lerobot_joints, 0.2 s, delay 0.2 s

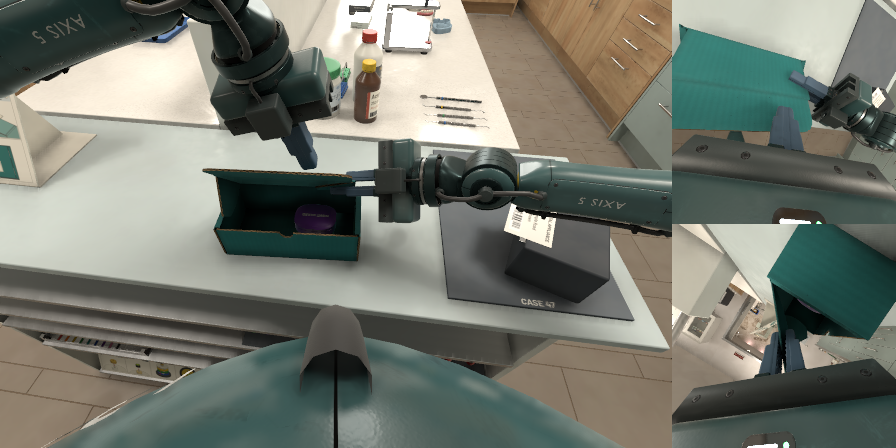R joints 76 49 -95 114 -94 11 -60, 466 -6 1018, 34 87 -36, -71 -1 -70, 7. L joints 94 32 -76 110 -87 87 -104, 425 36 1102, 15 -27 -95, -8 -96 26, 0. Torso joints 426. Base. Head 0 50. Camera 106 0 1350, 64 0 -77, 0 -100 0
{"right_j1.pos": 76.4, "right_j2.pos": 49.1, "right_j3.pos": -94.6, "right_j4.pos": 114.2, "right_j5.pos": -94.1, "right_j6.pos": 11.3, "right_j7.pos": -59.6, "right_grip.pos": 7, "left_j1.pos": 93.6, "left_j2.pos": 31.7, "left_j3.pos": -75.7, "left_j4.pos": 110.2, "left_j5.pos": -87.2, "left_j6.pos": 86.7, "left_j7.pos": -104.0, "left_grip.pos": 0, "t1.pos": 426.0, "forward.pos": 0.0, "left.pos": 0.0, "turn_left.pos": 0.0, "pan.pos": 0.0, "tilt.pos": 49.9}

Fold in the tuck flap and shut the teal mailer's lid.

{"right_j1.pos": 76.4, "right_j2.pos": 49.0, "right_j3.pos": -94.7, "right_j4.pos": 114.2, "right_j5.pos": -94.1, "right_j6.pos": 11.3, "right_j7.pos": -59.9, "right_grip.pos": 7, "left_j1.pos": 91.1, "left_j2.pos": 33.7, "left_j3.pos": -78.6, "left_j4.pos": 118.2, "left_j5.pos": -90.9, "left_j6.pos": 83.4, "left_j7.pos": -98.5, "left_grip.pos": 0, "t1.pos": 426.2, "forward.pos": 0.0, "left.pos": 0.2, "turn_left.pos": 0.0, "pan.pos": 0.0, "tilt.pos": 49.9}
